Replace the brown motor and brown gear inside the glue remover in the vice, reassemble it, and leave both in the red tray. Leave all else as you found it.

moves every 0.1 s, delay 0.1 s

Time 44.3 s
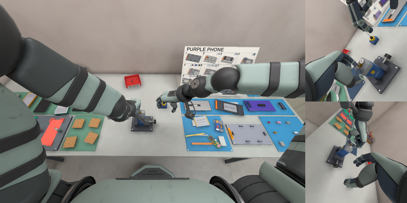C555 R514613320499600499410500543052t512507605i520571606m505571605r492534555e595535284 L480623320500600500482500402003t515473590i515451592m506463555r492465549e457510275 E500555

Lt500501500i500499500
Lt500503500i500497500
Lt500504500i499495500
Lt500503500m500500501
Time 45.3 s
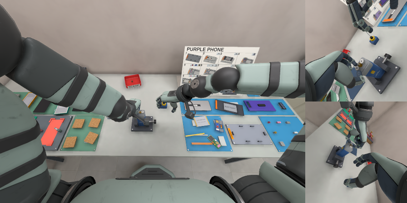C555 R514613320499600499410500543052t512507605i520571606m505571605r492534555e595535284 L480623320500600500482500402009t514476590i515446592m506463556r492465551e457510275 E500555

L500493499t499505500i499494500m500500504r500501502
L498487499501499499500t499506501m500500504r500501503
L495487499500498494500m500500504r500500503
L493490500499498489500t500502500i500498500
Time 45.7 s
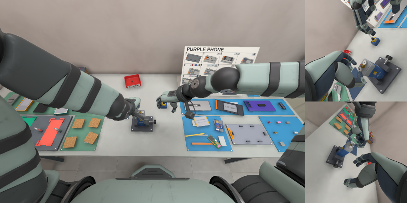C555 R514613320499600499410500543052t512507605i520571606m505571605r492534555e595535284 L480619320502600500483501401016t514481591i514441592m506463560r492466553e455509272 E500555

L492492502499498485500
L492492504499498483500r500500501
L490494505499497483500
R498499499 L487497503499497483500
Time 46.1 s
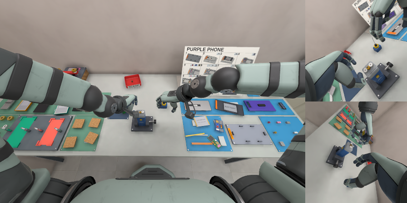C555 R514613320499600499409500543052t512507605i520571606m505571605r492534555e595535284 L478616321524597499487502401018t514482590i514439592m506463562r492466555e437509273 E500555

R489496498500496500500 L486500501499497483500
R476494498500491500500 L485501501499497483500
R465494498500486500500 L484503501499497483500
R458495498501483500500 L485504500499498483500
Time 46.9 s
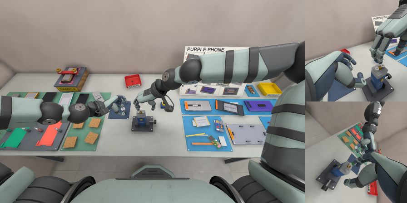C555 R489612319500600499400500509052t512507605i520571606m505571605r492534555e576533295 L468617323570572500497503400018t514482590i514439592m506463562r492466555e392535269 E500555

R488504498 L490503499499498486500
L494502499499498490500
R502499499500500501500 L498501499499499495500
R502499499
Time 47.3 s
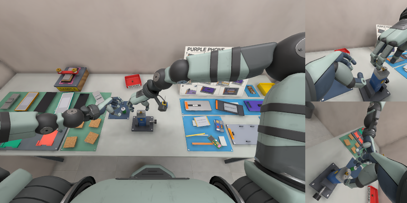C555 R484613318500600500400500501052t512507605i520571606m505571605r492534555e569534298 L464618323582558501501502400018t514482590i514439592m506463562r492466555e383548264 E500555

hold
hold
hold
hold
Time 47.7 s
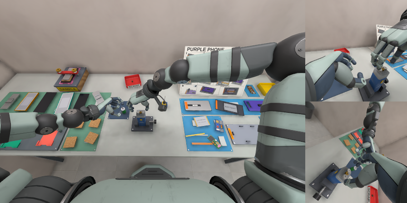C555 R484613318500600499400500501052t512507605i520571606m505571605r492534555e569534298 L464618323582557501501501400018t514482590i514439592m506463562r492466555e382549263 E500555

R503499499
L502499498
R503500499
L502499499
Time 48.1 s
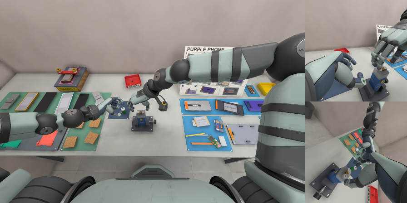C555 R484613319500600500400500501052t512507605i520571606m505571605r492534555e569534298 L464618323582557501501501400018t514482590i514439592m506463562r492466555e382549263 E500555

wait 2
Lt500501501i500499501m500500501
Lt501505507i500493508m499499510
Lt500515513i501482513m498490528
Lt500524512i503477511m499465540
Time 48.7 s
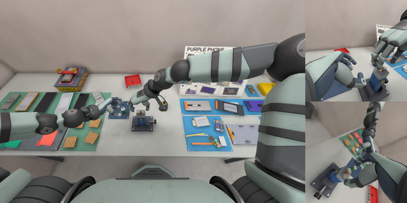C555 R484613319500600500400500501052t512507605i520571606m505571605r492534555e569534298 L464618323582557501501501400020t514483592i514437594m505463564r492466555e382549264 E500555

Lt500524506i506480504m500453532
Lt499516501i505490500m501460516
Li504495499m502475503
Lm501488500
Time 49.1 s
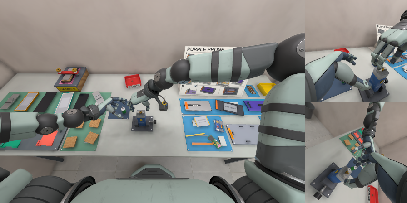C555 R484613318500600500400500501052t512507605i520571606m505571605r492534555e569534298 L464618323582557501501501400078t514508604i519413604m504422605r492466555e382549264 E500555

hold
hold
R501506499t500501500m500499500e499507505 L503501497500500496500t500497501i500508501m500505500
R501513499500499500500t501510499i500495500m500495499r500500499e498510507 L506502496500500492500t500494501i500511501m500509500
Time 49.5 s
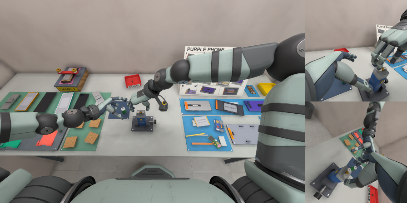C555 R484613318500600500400500501052t512507605i520571606m505571605r492534555e569534298 L464618323582557501501501400081t513510603i520411604m505410605r492466555e382549264 E500555

R501516499t500501500i500499500m500499500r500500501e497511507 L508504495500500488500t500490501i500513501m500511500
R501516499t501509499i500495499m500496499r500500499 L509505494500500486500t499489500i500511500m500511500
R501515499t500496500i500501500m500502500r500500501 L509505494500500485500t499489500i500511500m500511500
R501514499 L510505493499500485500t499489500i500512500m500511500
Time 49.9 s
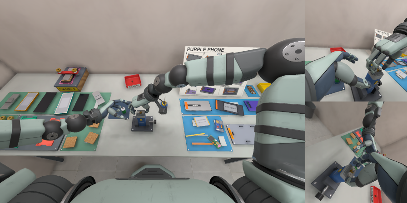C555 R484620318500600499400500500044t513512604i520569605m505569605r492534556e569538301 L467620321590543501501501400066t513501605i520424605m505421605r492466555e380558265 E500555

R501508499 L509505494499500488500t500489500i500506500m500512500
L507503495500500491500t500489500i500505500m500505500
Lt500496500i500503500m500505500
L501500498500500498500t500497500m500503500
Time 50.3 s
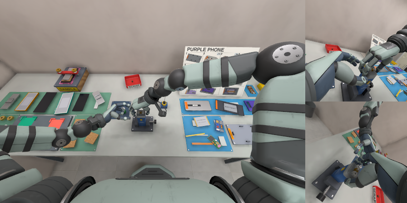C555 R484624318500600499400500500048t513509604i520570606m505570605r492534556e568540302 L471622319597525500501500400042t512489605i520434605m505434605r492466555e380567269 E500555

Lt500498500
Rt500503500i500499500m500499500 Lt501482497i499508499m500509498r500500498
Rt500506500i500495500m500495500 Lt500498500i500501500m500501500r500501500
Ri500492500m500492500 Li500499500m500499500
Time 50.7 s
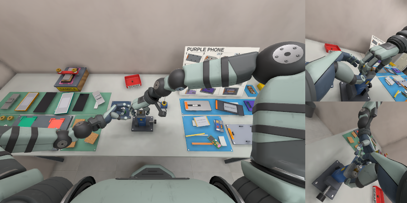C555 R484624318500600499400500500048t513509604i520570606m505570605r492534556e568540302 L471622319597524500501500400032t512483604i520438605m505438605r492466555e380568270 E500555

Rt500505500i500495500m500495500 Lr500500501
Rt500499500i500495500m500495500
Rt500509499i500495499m500497499r500500499
Rt502526494i499487497m499489497r500500497
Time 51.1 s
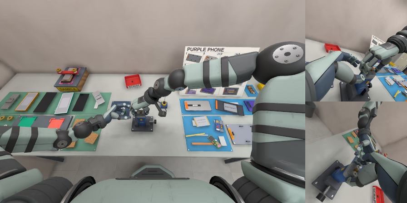C555 R484624318500600499400500500040t513512604i520564606m505564605r492534556e568540302 L471622319597524500501499400034t512484605i520437605m505438605r492466555e380568270 E500555

Rt504542484i498480494m499482493
Rt505544481i498478493m499480492
R501496499t505544480i498476493m499478492r500500498
R501492499i498475492r500500498
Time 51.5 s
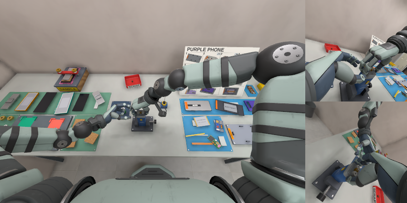C555 R484624318500600499400500500035t513515604i520563605m505563605r492534553e568540302 L471622319597524500501499400034t512484605i520437605m505437605r492466555e380568270 E500555

R501489499r500500498 L501499499
R500487499t505542481i498475492r500500498
R501487498t504536486i498480494m501482493r500500498
R501487498t503529491i498484496m501486495r500500498
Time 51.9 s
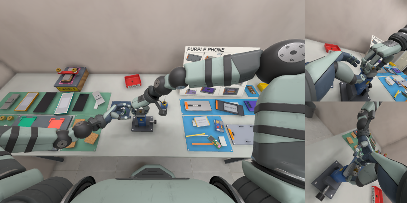C555 R484621318500600499400500500035t513515605i520563605m504563605r492534551e568539301 L471622318597524500501499400034t512484605i520437605m505437605r492466555e380568269 E500555

R500484499t502521495i498488498m501490497r500501498
R500484499t501515497i499491499m500492498r500501498
R502491499500500499500t501513498i499492499m500494499
Rt501516497i499491498m499492498r500501499
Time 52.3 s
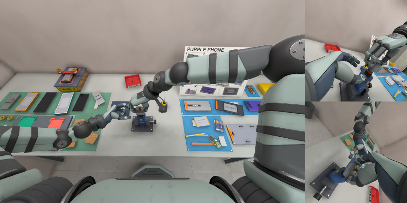C555 R484615318500600500400500500037t513514605i520563606m506563605r492535548e569536299 L471622319597524500501499400034t512484605i520437605m505437605r492466555e380568270 E500555

R501503499t502528492i499485497m499487496
Rt504542483i498478493m499480492
Rt505545479i498476492m499479491
Rt506546479i497475492m499478491
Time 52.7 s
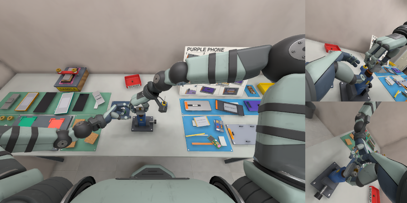C555 R484616318500600499400500500036t512514604i520563605m506563605r492536548e568535299 L471622319597524500501499400034t512484605i520437605m505437605r492466555e380568270 E500555

Rt506545479
Rr500501499
Rt505541483i498478494m499480493
R502499499t504534488i499482495m500484494 L500499499
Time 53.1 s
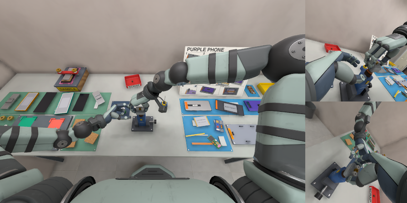C555 R484616318500600499400500500035t512515604i519563605m505563605r492536547e568535299 L471622319597524500501499400034t512484605i520437605m505437605r492466555e380568270 E500555

R502492499t503526493i500486497m500487496 L497496499501501502500
R503487499t502517496i500490498m500491498r500500499 L495493499502502504500
R511491499500501500500t501513498i500492499m500494499 L498491499504504508500
R522500500500503500500t501511498i499493499m500495499 L502492499505507512500
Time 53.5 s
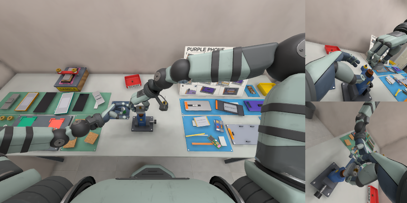C555 R485613318500600499400500500037t513514605i520563606m505563605r492537546e569534298 L470620319596528499498502400034t512484605i520437605m505437605r492466555e379566267 E500555

R531512502500504500500t501516497i499491498m500493498r500500501e525510497 L506494500506508515500e504479501
R536523503499504500500t502521496i499490498m499491497e528516499 L509495500506508516500t500497500i500501500m500501500e507478505
R537530503499505500500 L510497500506508516500t500498500i499500500
R535533502500505500500 L509497500507508515500t501493499i500502500m500503500r500500499
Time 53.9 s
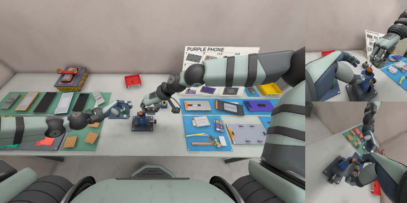C555 R499620320500600498400500506037t513513604i520563605m505563605r492537547e579537296 L471618319587549491485508401032t512483605i520438605m505438605r492466555e381557267 E500555

R534536502500505500500 L509498499507508515500t500499500i500501500m500501500r500500501
R531537502500505500500 L509498499506508515500t500499500i501500500r500500501
R529539502499505500500 L509498499506508516500t500493499i500503500m500503499r500500499
R526539502499505500500 L509498499506508515500t500501500i500501500m500501500r500500499
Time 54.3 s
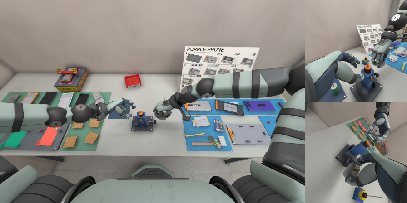C555 R513636321500600498401500514037t513513605i520563605m505563605r492537547e589546296 L474618319572569487471513405028t513480604i520439605m505439605r492466556e387546272 E500555

R520534501500505500500 L510499499506509515500i500502500r500500499
R511525500 L510499499506508515500r500500501
R505513500500501500500 L509499498507508515500
L508499498507508515500
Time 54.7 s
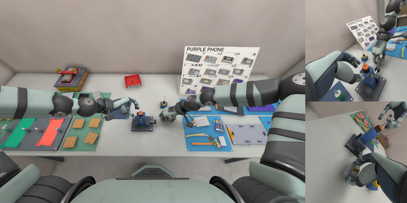C555 R520650322500600497402500520037t513513605i520563605m505563605r492537547e593555297 L478619319552584486456513411027t513480604i520441605m505441605r492466555e396535276 E500555

L509499498506508516500
L510499498506508516500
R500499499 L509499499506508515500
L509498499506508515500
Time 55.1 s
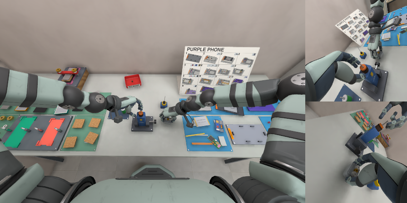C555 R520650322500600497402501520037t513513605i520563605m505563605r492537547e593555297 L481619319529595490443509419028t513481604i520441605m505441605r492466556e410524279 E500555

L509498498507509515500
L509498498507508514500
L507498498505507512500
L505498498504505510500
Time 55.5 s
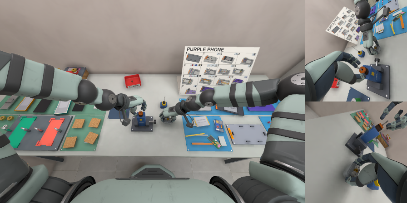C555 R520650322500600497402501520037t513513605i520563605m505563605r492537547e593555297 L484618319506600497432502427028t513481604i520441605m505441605r492466556e424516279 E500555

hold
hold
L499499499500500500500
hold
